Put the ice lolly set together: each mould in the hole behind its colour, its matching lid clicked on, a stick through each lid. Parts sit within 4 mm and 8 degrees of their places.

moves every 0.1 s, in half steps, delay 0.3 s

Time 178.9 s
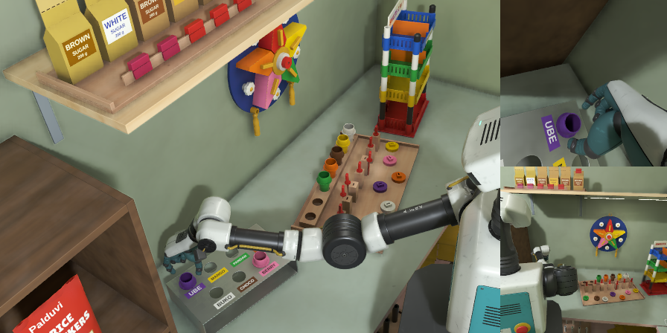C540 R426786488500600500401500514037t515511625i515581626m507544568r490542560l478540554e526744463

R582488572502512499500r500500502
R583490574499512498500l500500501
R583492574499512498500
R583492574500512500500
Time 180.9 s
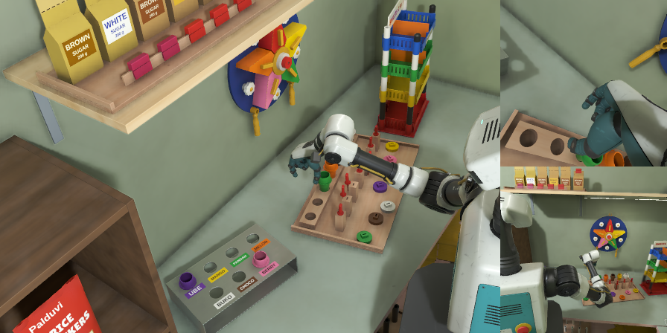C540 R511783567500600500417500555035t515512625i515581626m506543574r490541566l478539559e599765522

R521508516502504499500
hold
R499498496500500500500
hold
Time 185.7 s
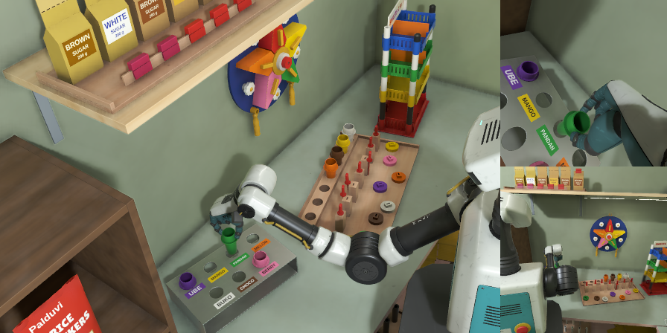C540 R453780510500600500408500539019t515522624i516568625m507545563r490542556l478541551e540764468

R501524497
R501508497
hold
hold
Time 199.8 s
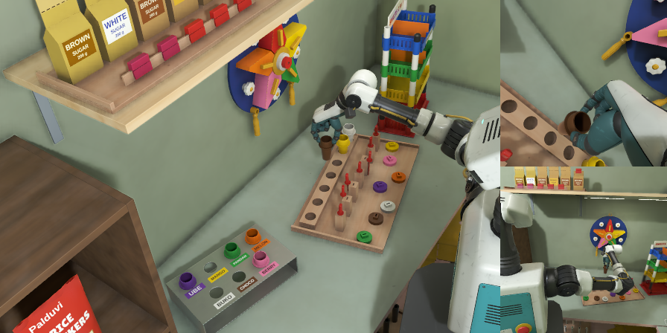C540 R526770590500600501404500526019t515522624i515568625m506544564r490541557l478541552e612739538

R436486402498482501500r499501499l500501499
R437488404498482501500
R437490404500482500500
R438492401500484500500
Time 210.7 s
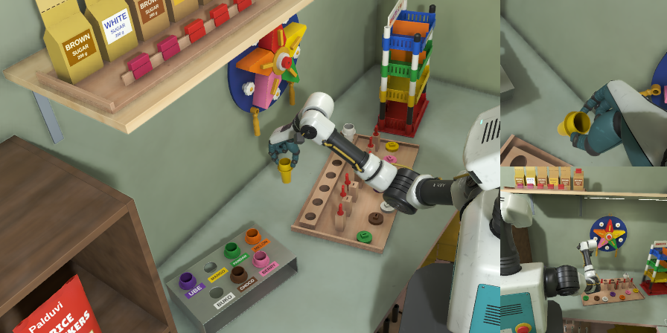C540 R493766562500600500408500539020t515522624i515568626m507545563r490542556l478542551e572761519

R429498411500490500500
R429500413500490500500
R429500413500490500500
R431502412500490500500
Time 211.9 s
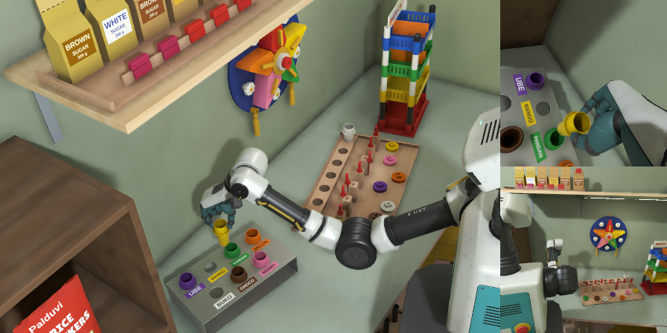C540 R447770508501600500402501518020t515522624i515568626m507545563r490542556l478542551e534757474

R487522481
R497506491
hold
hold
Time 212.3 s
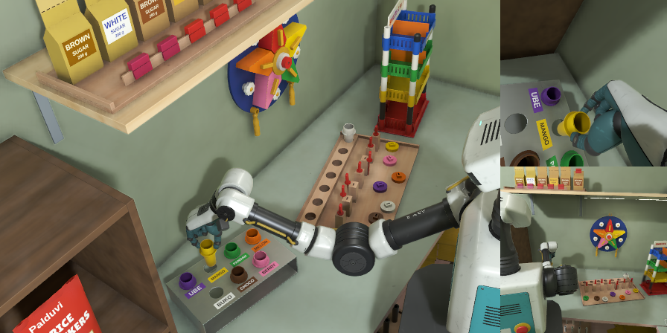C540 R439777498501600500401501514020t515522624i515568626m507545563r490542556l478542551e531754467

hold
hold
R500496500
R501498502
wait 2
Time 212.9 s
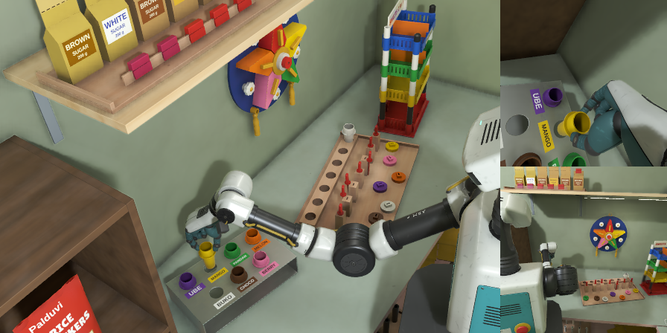C540 R439777498500600500401500514020t515522624i515568626m507545563r490542556l478542551e531754466

hold
R500520496
R500546494
R502560495
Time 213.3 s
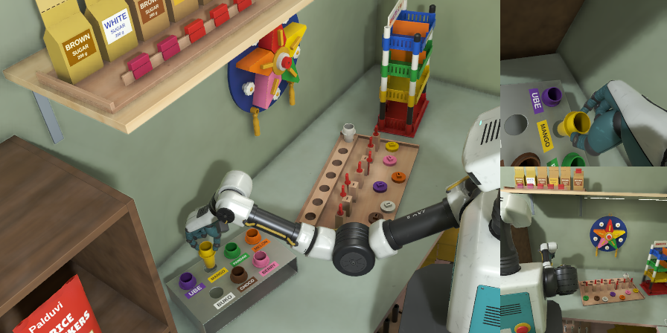C540 R439777498500600500401500514020t515522624i515568626m507545563r490542556l478542551e531754467

R503556497
R501542497
R501524497
R501508497
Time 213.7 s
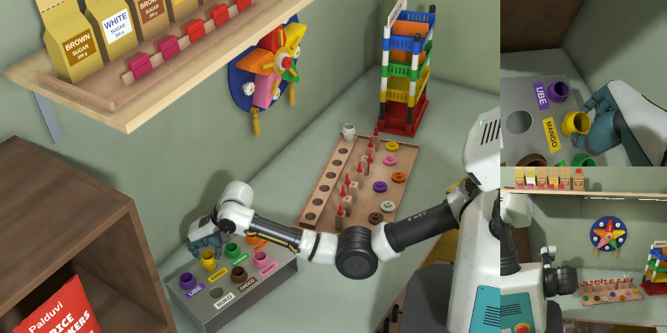C540 R439787498501600500401501514020t515522624i515568626m507545563r490542556l478542551e533756466

hold
hold
R501498497t502510498i502490497
R501500497t500503499i500497499
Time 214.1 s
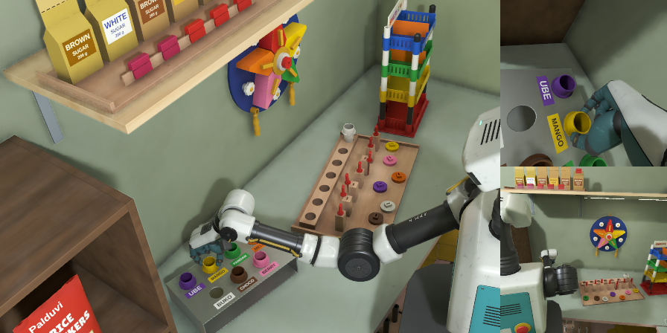C540 R438793498500600500401500514020t515522624i515568626m507545563r490542556l478542551e534758466

Rt500499500i500501500
R501492497t500497500i500503500
R501468497t500495500i500505500
R505446502500502500500t500489500i500514500m500499505r500500503l501498502
R529450532497510503500t500493500i500511500m500500506r500499504l501497503
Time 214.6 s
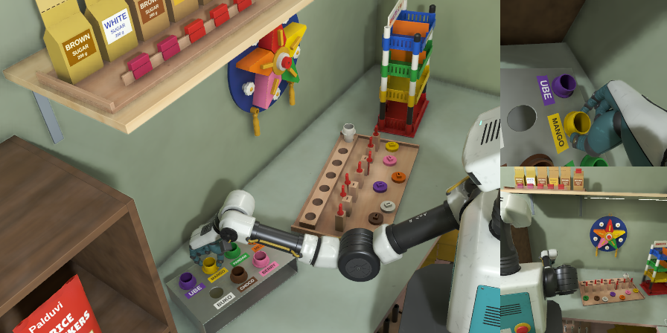C540 R438793498500600500401500514022t515520624i514569625m507545563r490542556l478542551e534758466

R555470563496520506500t500497500i500506500m500500506r500498507l500498505
R570484581494526507500m500500506r500500504
R571486582494526507500r500500504l500500503
R572490584494526507500m500499504r500500502
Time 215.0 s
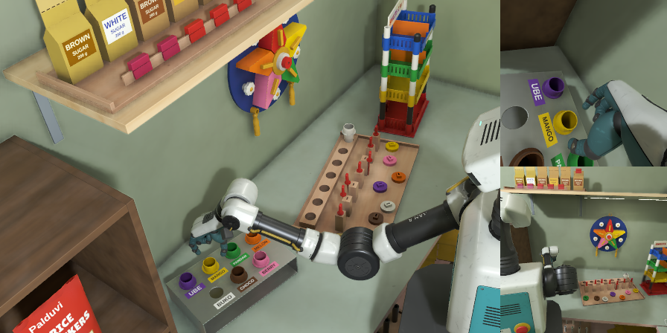C540 R442785502499600499402499519037t515511624i515581626m507545568r490541559l479539554e535758467

R571490582496528506500r500500502l501500502
R569492583496528506500r500500502
R569492583494526507500l501500502
R571492582495526508500r500499501
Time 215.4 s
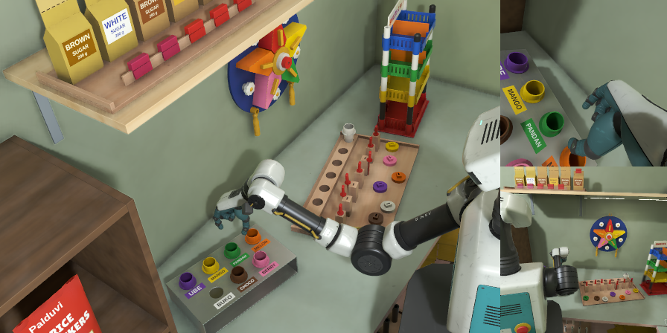C540 R457783521493600495407495538036t515512624i515581626m507544574r490541564l478539557e544768477

R571492582495526508500l500500501
R571494582496526506500
R571494582496526506500
R570494581495526508500
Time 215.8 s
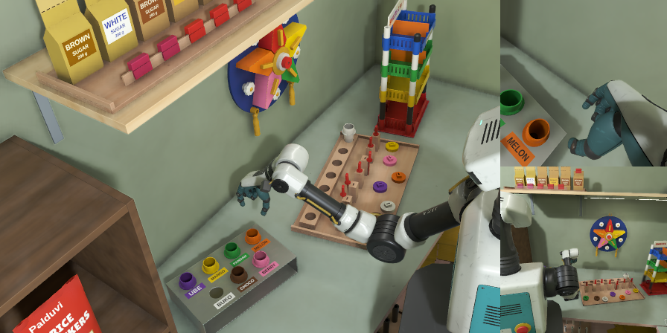C540 R472782539486599493417492556036t515512624i515581626m507543574r490541566l479539559e557773490

R570494581495526508500
R571496582494528507500
R568496581494528507500
R568496581496526508500
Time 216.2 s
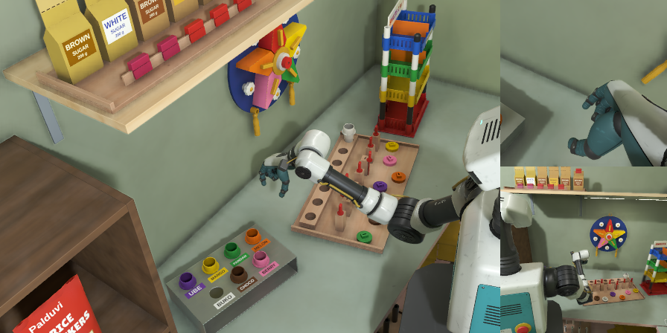C540 R486781557479597492430490571036t515512624i515581626m507543574r490540566l479539560e573774504

R570496581496526508500
R571496582495526508500
R571496582495526508500
R570496581496526506500
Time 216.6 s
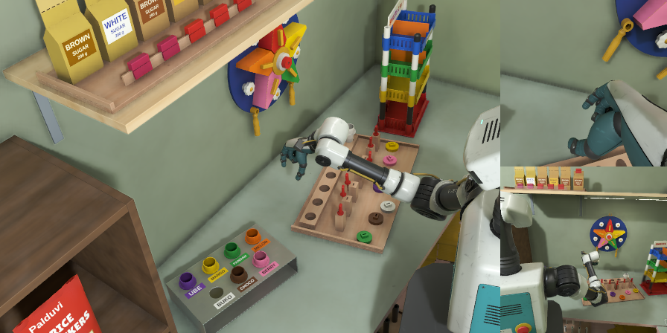C540 R501781575472596493446490583036t515512624i515581626m507543574r490540566l479539560e590769518

R571496582496528506500
R570498581495528508500
R571500582495528508500
R571500582496526506500
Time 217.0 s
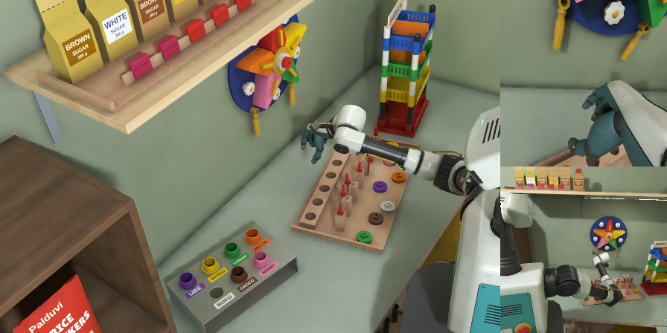C540 R516781593466594495464492593036t515512624i515581626m507543574r490540566l479539560e606759527

R570500581496526506500
R570500579496526508500
R570502579496528508500
R566504576496526506500
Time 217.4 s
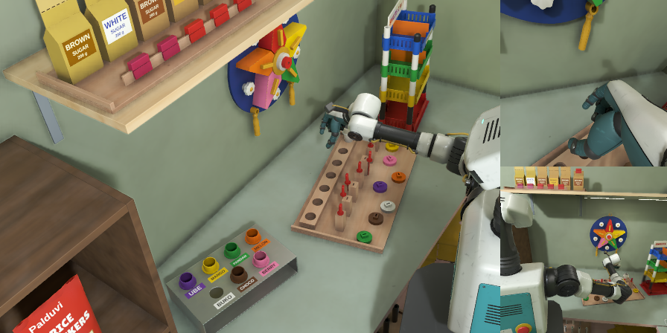C540 R530782612460592499483494598036t515512624i515581626m507543574r490540566l479539560e614749533

R563508573496524506500
R553514563496522506500
R543518548498520505500
R524512525499512503500
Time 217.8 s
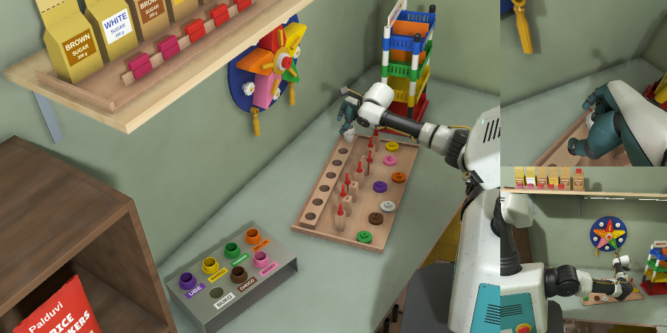C540 R545783629456590503502498600036t515512624i515581626m507543574r490540566l479539560e613745535

hold
hold
hold
hold
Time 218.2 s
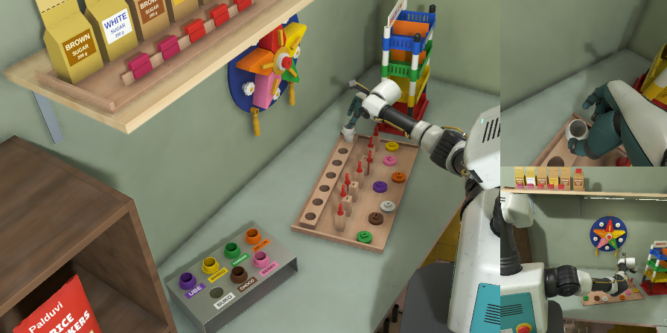C540 R552786639453588506514500599035t515512624i515581626m507543574r490540566l479539560e605745535

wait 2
R502496493
hold
R502494493
hold
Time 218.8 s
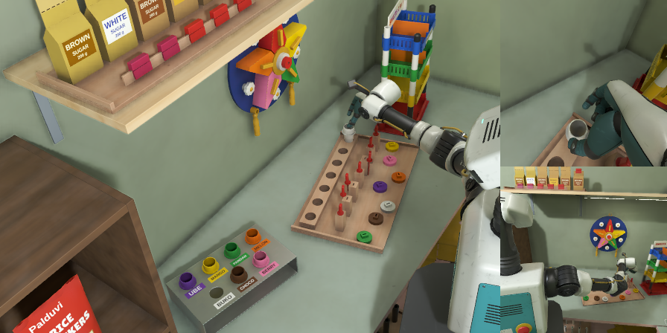C540 R552786639453588506514500599035t515512624i515581626m507543574r490540566l479539560e605745535

hold
R501518497t500505500i500495500
R501538497
R499540496t500505500i500495500
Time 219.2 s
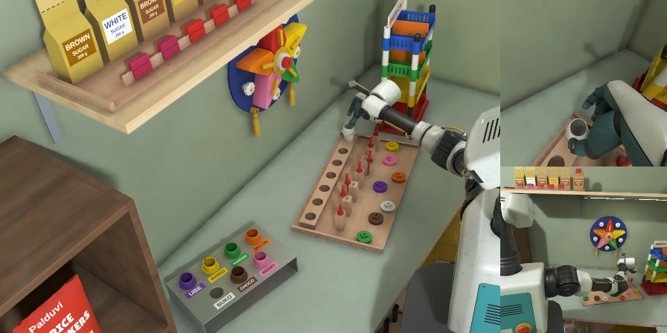C540 R552786638453588506514500599035t515512624i515581626m507543574r490540566l479539560e606745535

R500526496t500504500i500494500
R500512496t500504500i500494500
R502500495i500494500
Rt500504500i500494500
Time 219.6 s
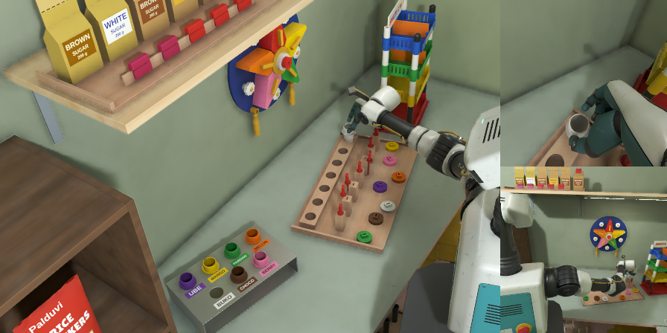C540 R552793638453588506514500599029t515516624i515576626m507543574r490540566l479539560e602748534

Rt500504500i500494500
Rt500501500i500497499
Rt500506499i501493498m500500499r500500499l500500499
Rt501511498i502488497m500500497r500500497l501500497
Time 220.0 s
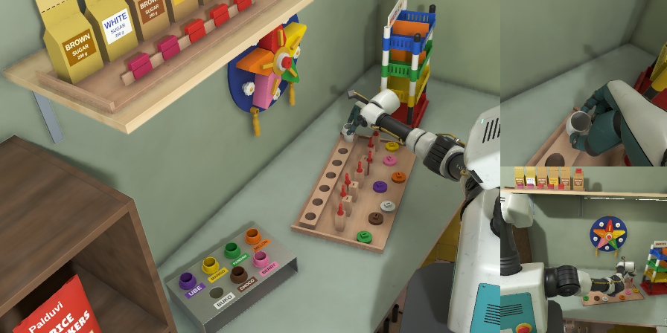C540 R552795639453588506514500599022t515520624i515570626m507543574r490540566l479539560e600748534

R502492495t501514497i502488497
R502470495t501514497i502487497m500500497r500500497l501501497
R500444496m500500497r500500497l501501497
R502424495m500500497
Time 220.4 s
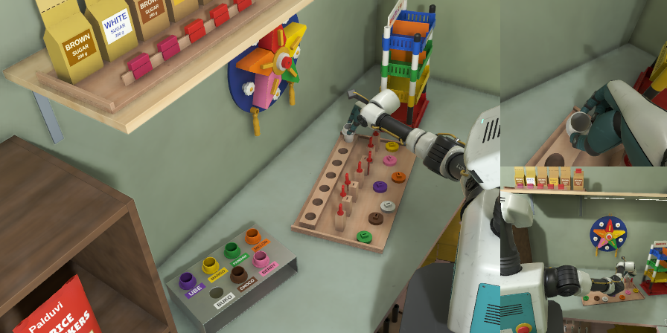C540 R552795639453588506514500599020t515520624i515568625m507544573r490540565l479539559e601748534

R498420488500498500500m500500497r500500497l500500498
R479436461500490500500
R457458429500480500500t502513498m500500497r500501497l500500498
R443476410500474500500
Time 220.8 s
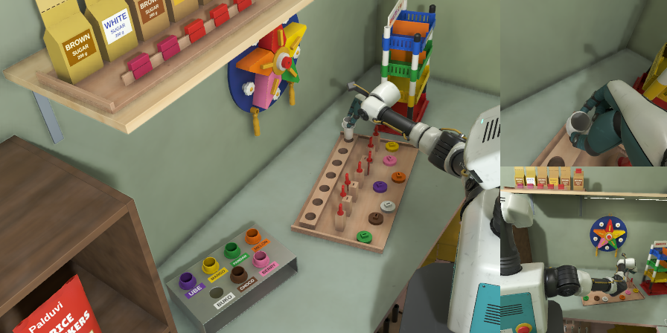C540 R552786639453588507514500599019t515522624i515568625m507544569r490540561l479540555e605745535

R440482407500474500500m500500497r500501498l500501498
R440484407498474501500
R440486407498472501500
R440486407498474501500m500501498r500501499l500501499
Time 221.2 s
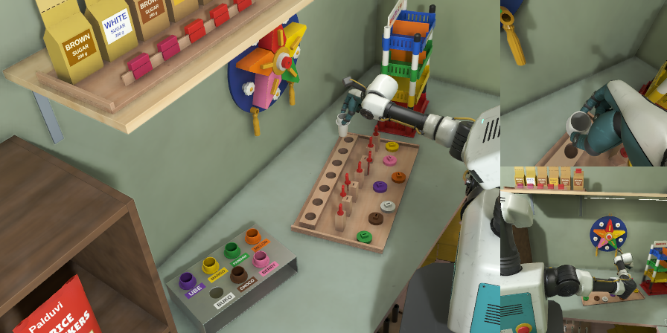C540 R544777627453588502502499600019t515522624i515568625m507544566r490541558l479540553e618739537

R440486407498474501500
R440486407500474500500
R441488409500474500500r499501499
R438488408500474500500
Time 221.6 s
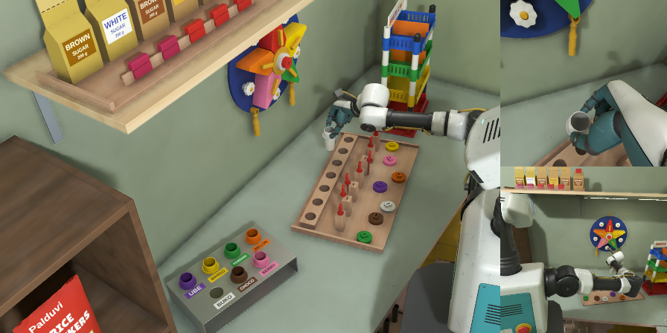C540 R531774607454589492483500599019t515522624i515568625m507544564r490541557l478541551e624731537

R439488410498474501500
R438488408498474501500
R439490410500474500500
R436490408500474500500
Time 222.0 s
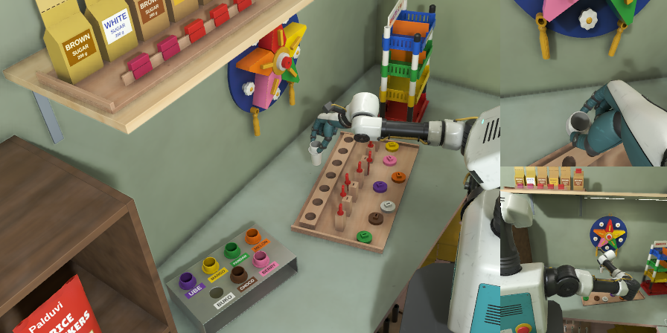C540 R518772587457589484465500594020t515522624i515568625m507545562r490542556l478542551e621739536

R436490408500474500500
R438490408500474500500
R438490408500474500500
R439492410500474500500
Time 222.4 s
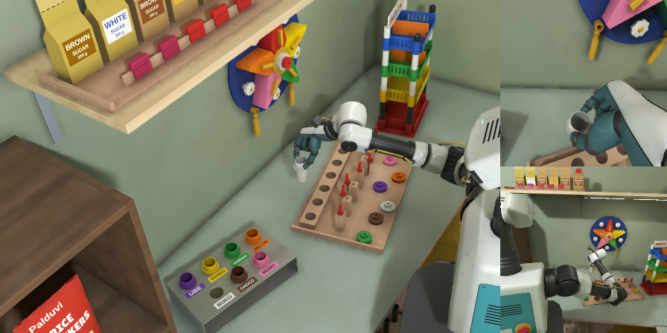C540 R505771568460589476448500585020t515522624i515568625m507545562r490543556l478542551e608756529

R438492408500474500500
R441492409500474500500
R438490408498474501500
R438492408498476501500
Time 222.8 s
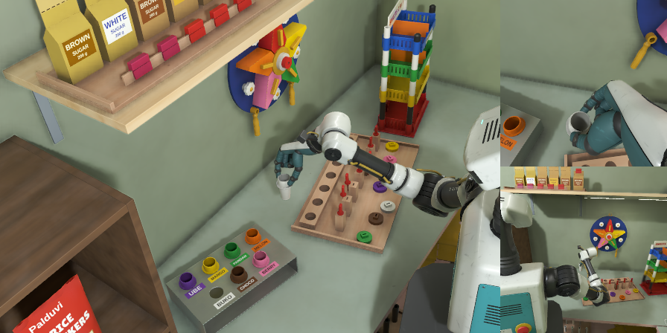C540 R492769549466589468432500574020t515522624i515568625m507545562r490543556l478542551e589769518

R438492408500476500500
R440494407500474500500
R440494407500474500500
R440494407500476500500
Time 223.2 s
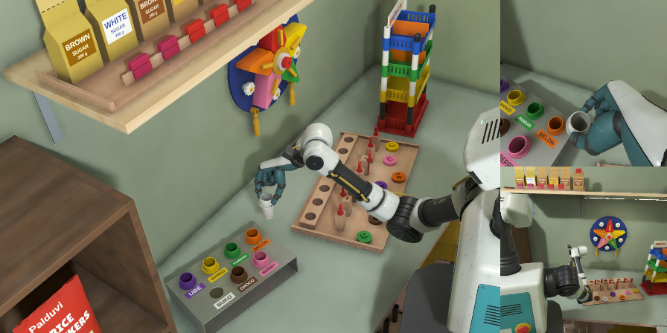C540 R479768529472588462420501560020t515522624i515568625m507545562r490543556l478542551e570774503

R441494409501476502500
R438494408501474502500
R439496410500474500500
R440498407500476500500
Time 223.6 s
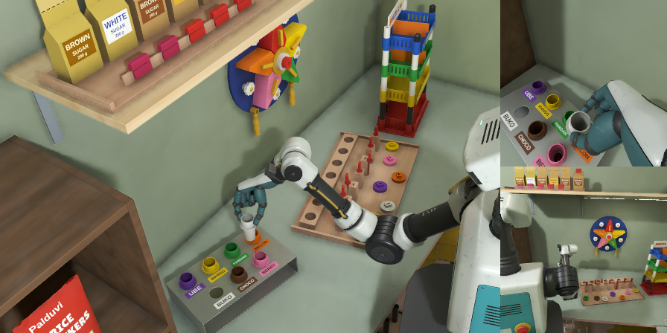C540 R466768510480588458410501544020t515522624i515568625m507545562r490543556l478542551e553772487

R441504409500476500500
R449512419501478502500
R459524436501482502500
R478540463500490500500
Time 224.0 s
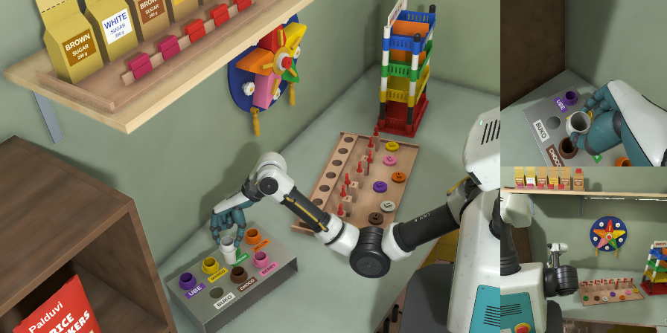C540 R453768491488588455404501526020t515522624i515568625m507545562r490543556l478542551e542766473

R493546486
R501532497
R502510499
hold
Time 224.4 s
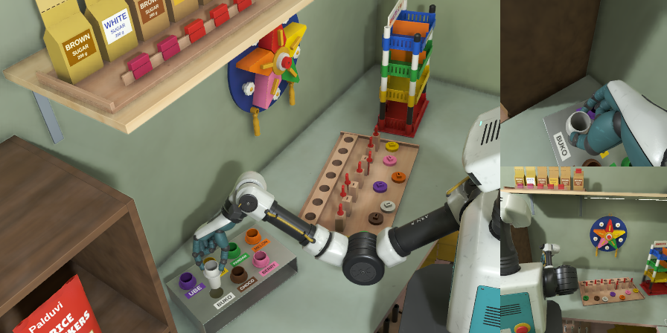C540 R444773477494588454401501513020t515522624i515568625m507545562r490543556l478542551e537762466

hold
hold
hold
hold
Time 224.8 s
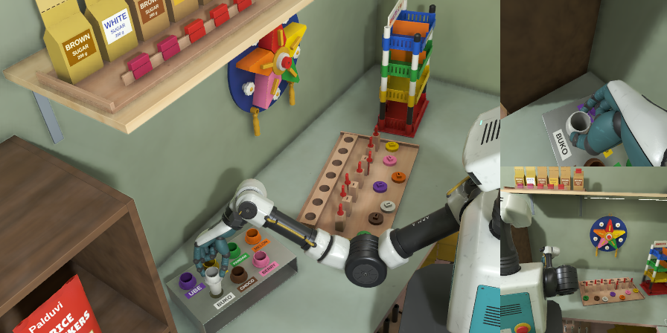C540 R444778477494588453401501514020t515522624i515568625m507545562r490543556l478542551e539763466

R502496499
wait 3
R501522497
R499546498
R499560498
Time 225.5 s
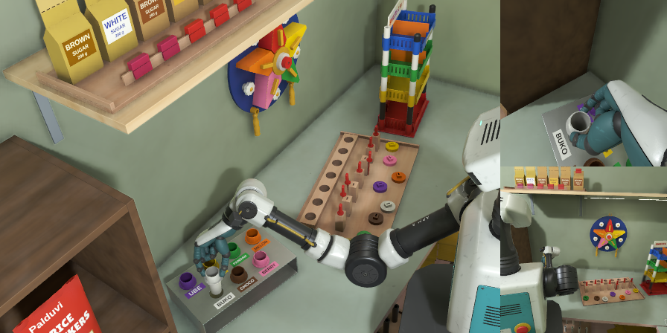C540 R444778477494588453401501514020t515522624i515568625m507545562r490543556l478542551e539763466

R499554498
R503542497
R503524497
R501510497
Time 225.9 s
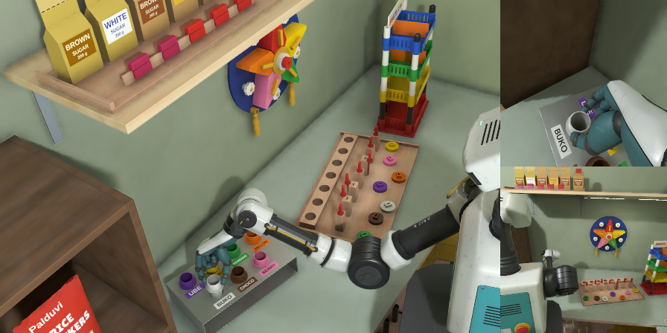C540 R444788478494588453401501513020t515522624i515568625m507545562r490543556l478542551e540765466

hold
hold
hold
R501498497t501507499i501493499
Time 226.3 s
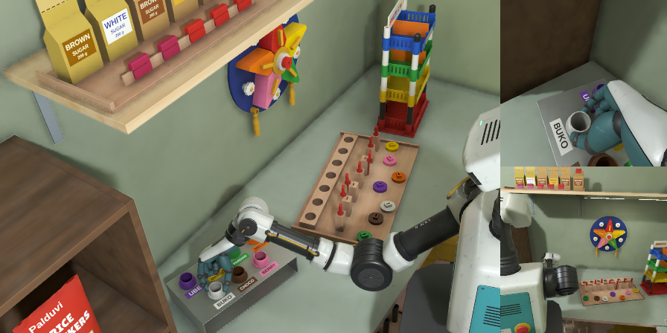C540 R444793477494588453401501514020t515522624i515568625m507545562r490543556l478542551e542767466

R501500497t501500500i500499500
R501498497t500498500i500502500
R501492497t500496500i500504500
R501470497t499493500i500509500m500499503r500499502l500499501
R507446502500502500500m500499507r500498506l501498505
R530438519505510496500t500498500m500498507r500499505l500499504
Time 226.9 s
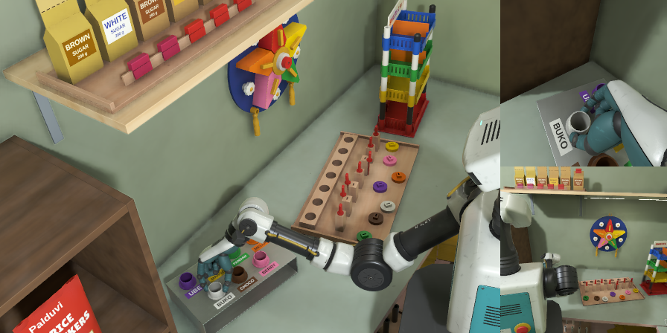C540 R444794477494588453401501514022t516520624i515569626m507545562r490543556l478542551e542767466

R559444538508522493500t500501500i500501500m499500506r500499503l501498504
R579464552510528492500m499500505r500500502l501499504
R588484559510528492500r500500502l501499504
R589498563511528490500m500500503r500500502l500501503
